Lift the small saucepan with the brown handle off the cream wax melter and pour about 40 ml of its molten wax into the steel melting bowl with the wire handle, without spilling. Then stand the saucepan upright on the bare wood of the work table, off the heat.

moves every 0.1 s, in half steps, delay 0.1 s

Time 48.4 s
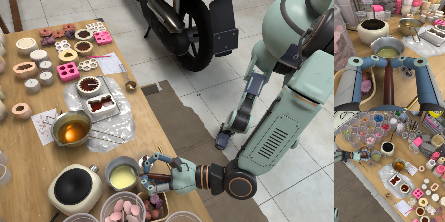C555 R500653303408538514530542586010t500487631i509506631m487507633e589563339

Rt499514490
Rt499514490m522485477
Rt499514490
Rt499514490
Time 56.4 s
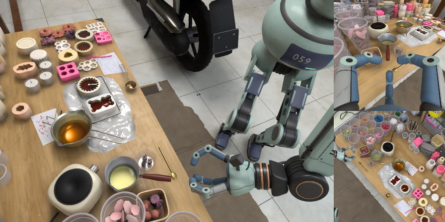C555 R530639299409538514531542585037t500474632i523513632m477514633e604540330

hold
hold
hold
hold
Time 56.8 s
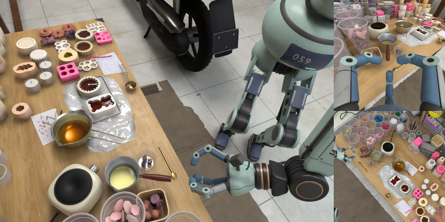C555 R530639299409538514531542585037t500474632i523513632m477514633e604540330

hold
hold
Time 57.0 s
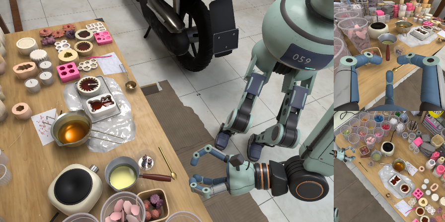C555 R530639299409538514531542585037t500474632i523513632m477514633e604540330

hold
hold
hold
hold
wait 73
done
